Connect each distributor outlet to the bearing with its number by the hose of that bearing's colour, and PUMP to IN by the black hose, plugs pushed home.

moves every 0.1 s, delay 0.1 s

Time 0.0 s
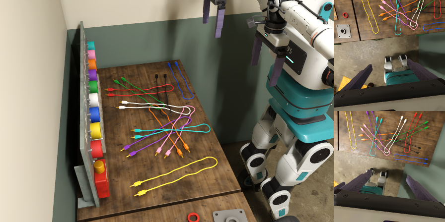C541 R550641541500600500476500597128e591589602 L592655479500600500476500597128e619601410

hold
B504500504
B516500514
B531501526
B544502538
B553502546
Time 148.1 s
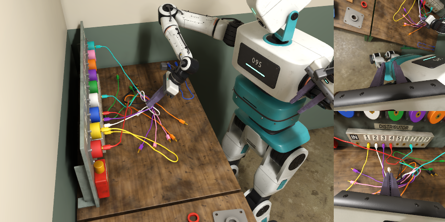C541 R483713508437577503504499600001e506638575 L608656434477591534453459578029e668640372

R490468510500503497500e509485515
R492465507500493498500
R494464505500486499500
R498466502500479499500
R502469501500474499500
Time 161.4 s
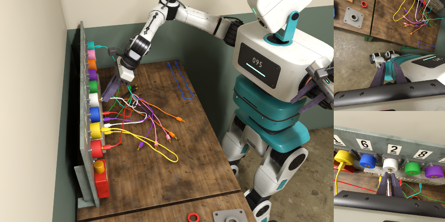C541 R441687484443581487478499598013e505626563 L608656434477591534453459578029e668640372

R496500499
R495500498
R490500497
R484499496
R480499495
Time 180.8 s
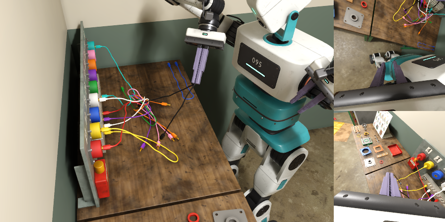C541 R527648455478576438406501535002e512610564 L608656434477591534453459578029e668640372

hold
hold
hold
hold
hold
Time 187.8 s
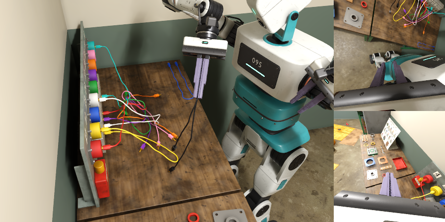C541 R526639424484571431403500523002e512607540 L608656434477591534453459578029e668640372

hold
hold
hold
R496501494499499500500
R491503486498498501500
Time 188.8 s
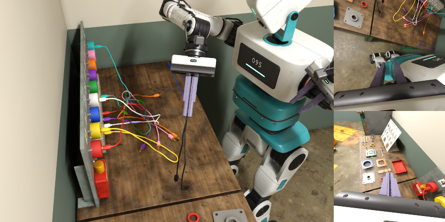C541 R518650412486568428402500519002e509615533 L608656434477591534453459578029e668640372

R508550513505507499500e498505498
R511550519506508498500e498505498
R513548523507508498500e498505498
R514546527508507498500e498505499
R515544529508506497500e498506499
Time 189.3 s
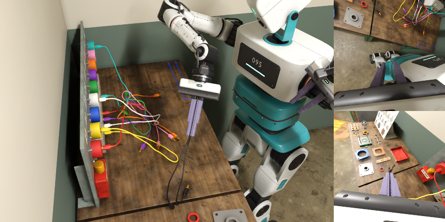C541 R523677421479575438405499532002e508618532 L608656434477591534453459578029e668640372

R516543531507505497500e497508500
R516542532507505497500e497509499
R516541533508505497500e497509498
R516540534508505497500e497511497
R515539535508504497500e496512499
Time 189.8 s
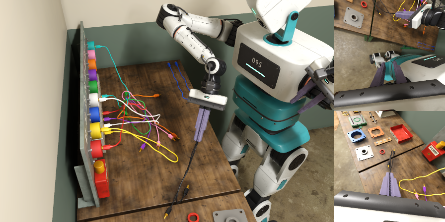C541 R531700438477584450409500541002e506623532 L608656434477591534453459578029e668640372

R515539536508504496500e496514499
R515538537507504496500e496515500
R515537538507504496500
R514536539507503496500
R513536538507503497500
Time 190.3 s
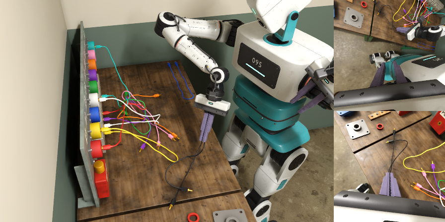C541 R540720458480591463412500547002e504631532 L608656434477591534453459578029e668640372

R511532535506502498500
R510527530504501498500e497515504
R507520521
R505512512
R502505506
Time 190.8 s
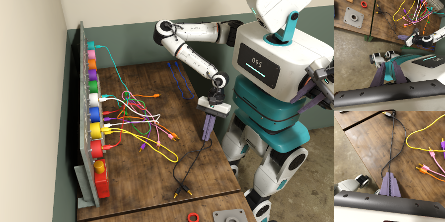C541 R545735473483594470413500550002e502640534 L608656434477591534453459578029e668640372

hold
hold
hold
hold
hold
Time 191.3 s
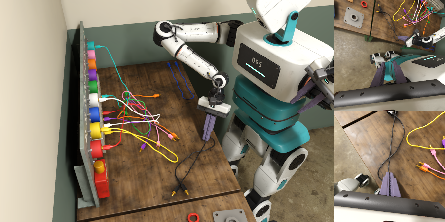C541 R545735474483594470413500550002e501642535 L608656434477591534453459578029e668640372

R500500500500500500520
hold
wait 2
R500500500500500500506
R500493500
R500482500
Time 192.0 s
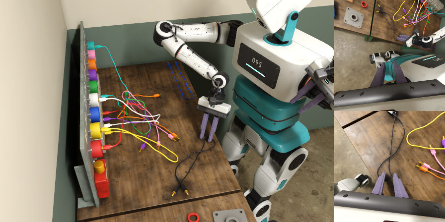C541 R545735474483594470413500550028e501642535 L608656434477591534453459578029e668640372

R495472499500506500500
R488466498500514500500
R481470497500521500500e504478503
R477480497500525500500e503484500
R475487501500527500500
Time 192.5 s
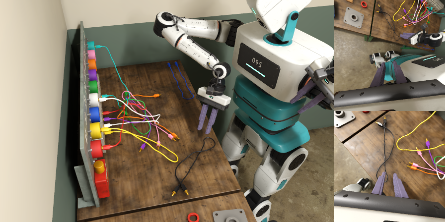C541 R541721474477594474424500565028e502632537 L608656434477591534453459578029e668640372

R473490507500528500500
R472492515500528500500
R472492523500527501500
R471493531500527501500e500495526
R470495537500528501500
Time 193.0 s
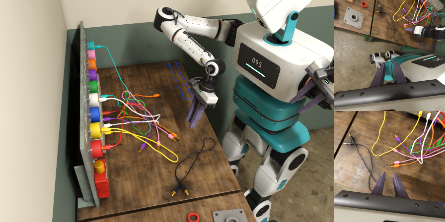C541 R525715481467594490471500596028e503629546 L608656434477591534453459578029e668640372

R469496543500528501500
R469497547501527500500
R468497550501527500500e508502548
R468497553501527501500
R469497553501528501500
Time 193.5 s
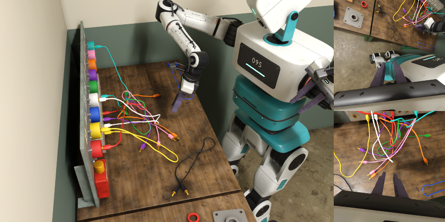C541 R510714503466594506518500598028e504630566 L608656434477591534453459578029e668641372

R470498552501528501500
R471499550501527501500e517509539
R472499549501527501500e517509533
R474499546501528501500e516508529
R475500545501528501500e514508522
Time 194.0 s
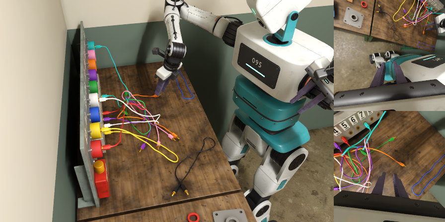C541 R494712531473594523564500577028e514635590 L608656434477591534453459578029e668640372

R476501542501527501500
R478502540501527501500
R478504538502527501500
R476506535502527501500
R470514526502524501500
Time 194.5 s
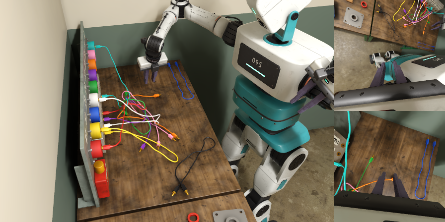C541 R481714554488593535594500534028e520640599 L608656434477591534453459578029e668640372

R463523515503519501500
R455524501503511501500e475498465
R450519490502505501500e473498457
R456511487501501502500e478500461
R469505489
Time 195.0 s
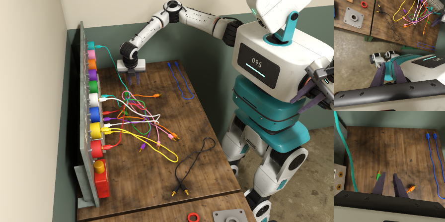C541 R460723561500591541600499503028e510640585 L608656434477591534453459578029e668640372

R483502493
hold
R498500499
hold
hold
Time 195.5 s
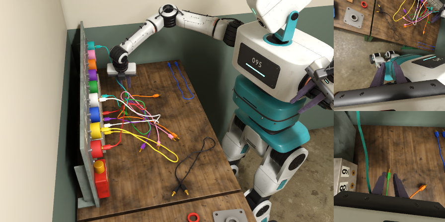C541 R451725558498591541600500504028e507641578 L608656434477591534453459578029e668640372

R500500499
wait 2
R500507500
R501514500
R501521500
R500525500
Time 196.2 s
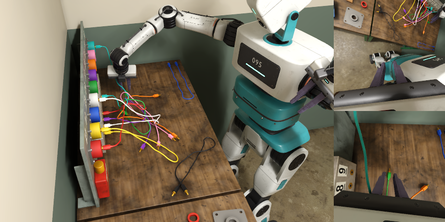C541 R452729558498591541600501504028e506642578 L608656434477591534453459578029e668640372

R500521500
R500513500
R500506500
hold
hold
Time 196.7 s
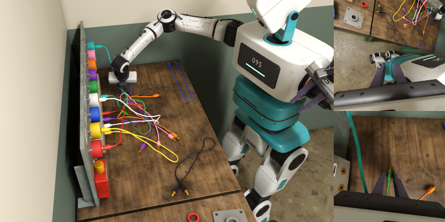C541 R452737558498591541600500504028e505646576 L608656434477591534453459578029e668640372

R500500500500499500472
hold
hold
hold
hold
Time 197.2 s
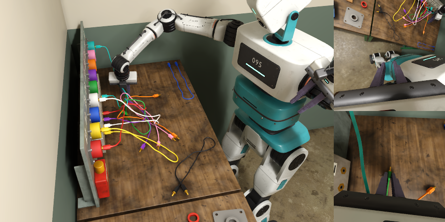C541 R452737558497591541600501505014e505646576 L608656434477591534453459578029e668640372

hold
hold
hold
R500490500500498500500
R500479500500493500500
R500473499500484500500e506485513
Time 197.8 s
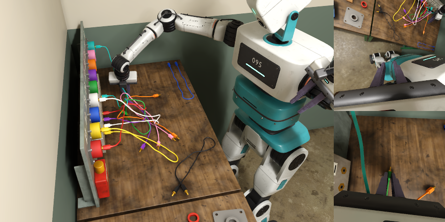C541 R452734558496591541600501508014e506644578 L608656434477591534453459578029e668640372

R500474499501477499500
R499480498501473499500
R499487498500472500500
R498492497500472500500
R498494497500472500500
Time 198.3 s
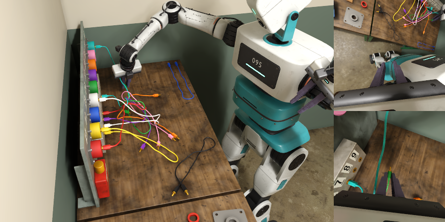C541 R451723557480591536588500547014e511640587 L608656434477591534453459578029e668640372

R497495496500472500500
R497496495500472499500e513500518
R496498494500472499500
R496499494500472500500
R495499494500471500500
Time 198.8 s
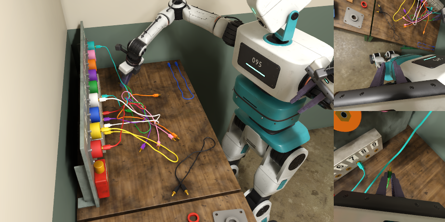C541 R450721555465591522552500585014e518641597 L608656434477591534453459578029e668640372

R495499493500471500500
R493500493500472500500
R490502492500472500500
R482504490500474500500
R476505490500478500500
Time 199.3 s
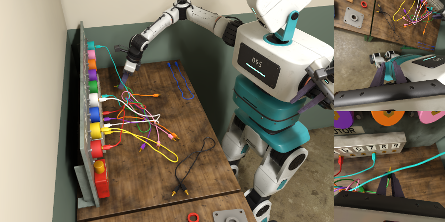C541 R446721551459591501502500600014e524644604 L608656434477591534453459578029e668640372

R478505491500486500500
R484505495500494501500
R492503498
R498501499500500500500
hold
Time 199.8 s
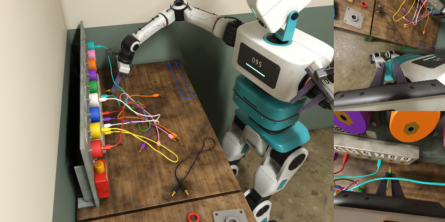C541 R437724547459591492479500598014e520644600 L608656434477591534453459578029e668640372

R500500500
hold
hold
hold
R492500499
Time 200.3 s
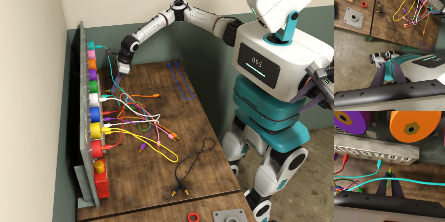C541 R437724547460591492479500598014e520644599 L608656434477591534453459578029e668640372

R485501498
R486501497
R490500498
R492499499
R492500498
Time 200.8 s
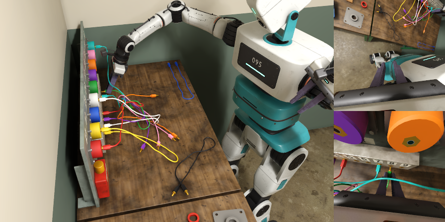C541 R431724546460591492479500598014e516643595 L608656434477591534453459578029e668640372

R490500497500500500500
R487500497
R486500497
hold
hold
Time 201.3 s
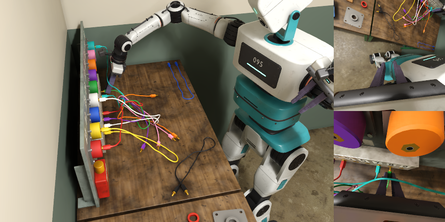C541 R431724546463593493480500598014e515643593 L609656434477591534453459578029e668640372

R495500499
R503500500
R512499502
R519499504
R514499503
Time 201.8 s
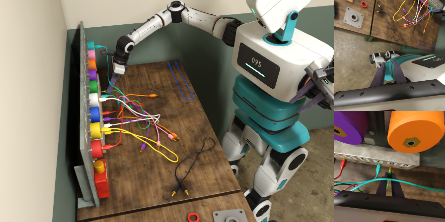C541 R434724547460591492479500598014e519644598 L608656434477591534453459578029e668640372

R507501502
hold
hold
hold
hold
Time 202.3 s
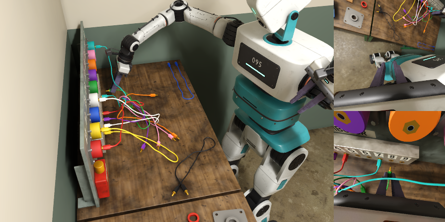C541 R437724548460591492479500598014e520644600 L608656434477591534453459578029e668640372

hold
R493499498
R487498496500501499500
R487499496
R490500498
R492500499
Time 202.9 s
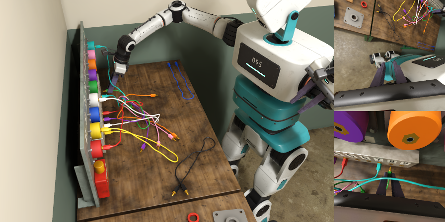C541 R433724546461592492480500598014e517644596 L608656434477591534453459578029e668640372

R492500498
R492500498
R492499498e495495492
R492499498500500501500e496496494
hold
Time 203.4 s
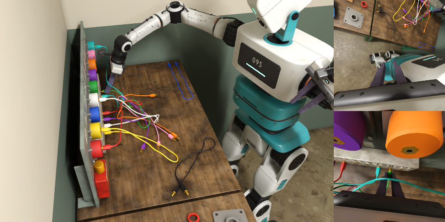C541 R429724546462592492480500598014e515643593 L608656434477591534453459578029e668640372

hold
hold
R490499498
R484499497
R481498496
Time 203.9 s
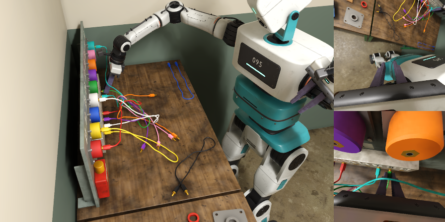C541 R428724546462592493480500598014e514643592 L608656434477591534453459578029e668640372

R479498495
R479498495
R478498495
R478498496
hold
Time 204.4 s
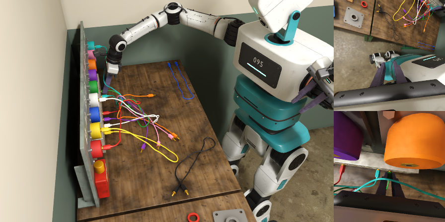C541 R427724545466594494480500598014e511643587 L609656434477591534453459578029e668640372

hold
hold
R487498497
R494499499
R498499499
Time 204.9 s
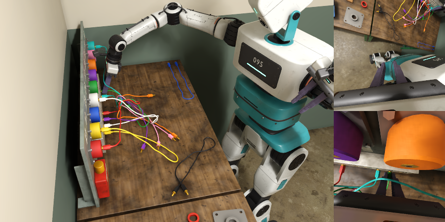C541 R427724545465594494480499598014e511643588 L609656434477591534453459578029e668640372

R500499499499500504514
R500499499
hold
hold
hold
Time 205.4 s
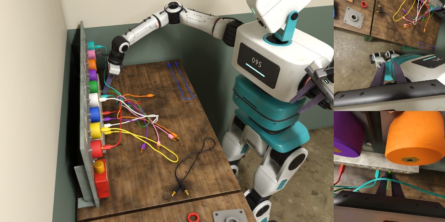C541 R427724545461592493480499598021e513643591 L608656434477591534453459578029e668640372

hold
R500500500
hold
hold
hold
R506492502
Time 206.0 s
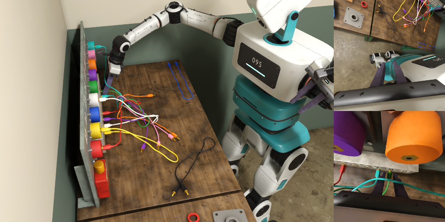C541 R427723545461592492480500598028e514643592 L608656434477591534453459578029e668640372

R515483504500500499500
R532478509500496499500
R547480513501491499500
R554485516501485499500
R554490516500479498500
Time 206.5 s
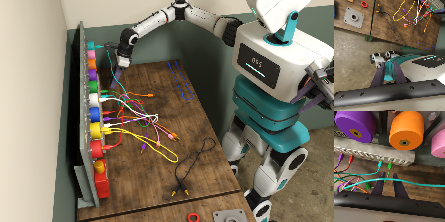C541 R440715549462592490474499597028e523644603 L608656434477591534453459578029e668640372

R546494513500475498500
R536496508501473498500
R527497505501471499500
R522498503500471499500e515511506
R519499503500472499500
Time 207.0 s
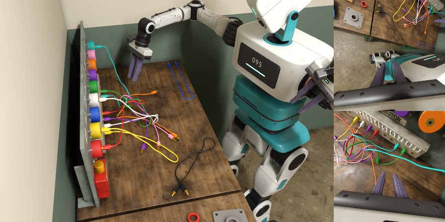C541 R462711554471592476434499575028e542651616 L608656434477591534453459578029e668640372

R517498502500472499500
R516499502500471499500
R515499502500471500500
R514499501501472500500
R513499501501472500500
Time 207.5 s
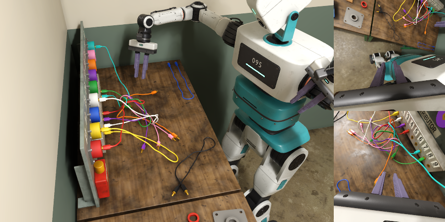C541 R472710555488593464405500531028e544653618 L608656434477591534453459578029e668640372

R512499500500472500500
R512500500500472500500
R511501500500472500500
R510501500500471500500
R509501500500471500500
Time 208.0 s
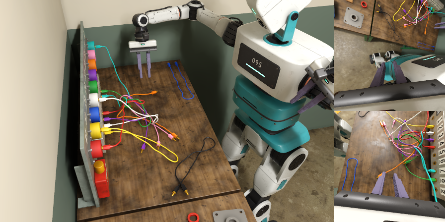C541 R478710556508593463402500478028e540650615 L608656434477591534453459578029e668640372

R509502499501472500500
R508502499501472500500
R507502499500472500500
R506503499500472500500e484491487
R505504498500472500500e485489486
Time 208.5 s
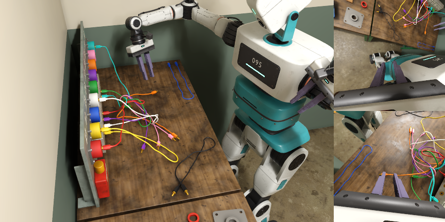C541 R483711555525593473427500431028e531647610 L608656434477591534453459578029e668640372

R505504498500472500500
R505504498500472500500
R504505498500472500500
R504505498500472500500
R504506498500472500500
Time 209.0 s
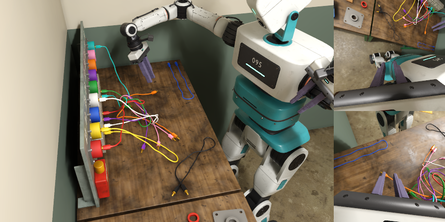C541 R486713554536593490472500404028e523643603 L608656434477591534453459578029e668640372

R503508498500472500500
R502514497500473500500e489495486
R502520497500475500500
R501522498500483500500
R500521499500491500500
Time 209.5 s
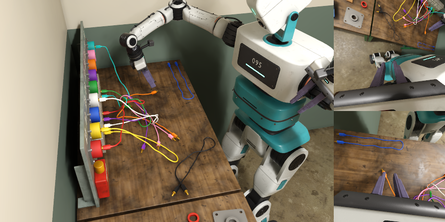C541 R487720553537593509523500403028e517641596 L608656434477591534453459578029e668641372

R500513500
hold
hold
hold
hold
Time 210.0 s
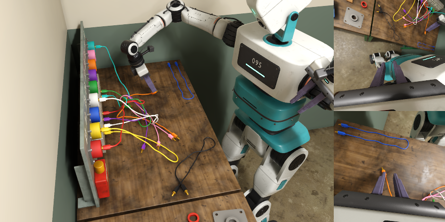C541 R487726553536593512531500405028e516642594 L608656434477591534453459578029e668641372

R500500504500495500504
R500501509500489500500
R501505513500483500500
R501510514500481500500
R501518509500488500500
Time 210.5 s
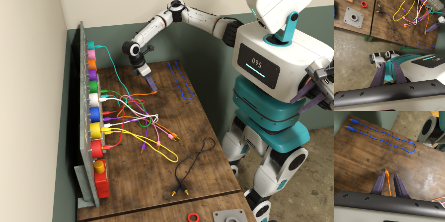C541 R487727557533593518548500412032e516643595 L608656434477591534453459578029e668641372

R500523504500496500500
R500519501
R500512500500500500468
hold
hold
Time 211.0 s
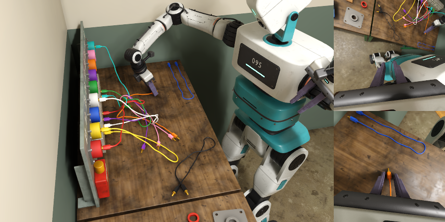C541 R488736559532593521554500416032e515645594 L608656434477591534453459578029e668641372

R500500499
hold
hold
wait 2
R500491501500503500500
R501480501500507500500
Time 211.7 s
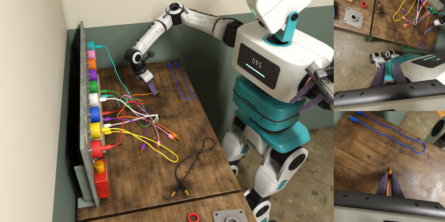C541 R488736558532593521554500416013e515645594 L608656434477591534453459578029e668641372

R501472501500515500500
R501469501500523499500
R499473501500527499500
R498480501501527499500
R498485501501527498500
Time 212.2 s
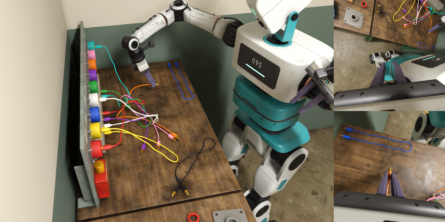C541 R488722559536593509525500403013e520644599 L608656434477591534453459578029e668641372

R497488500500527498500
R497491501500528499500
R496492501500528499500
R496493501499527499500
R496494501499527499500
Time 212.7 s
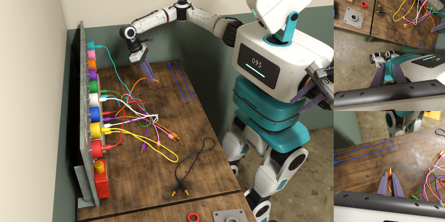C541 R486716559539592490473500404013e524645604 L608656434477591534453459578029e668641372

R495495501500527499500
R495496501500527499500
R494497502499528499500
R494498502499528499500
R494498502499527499500
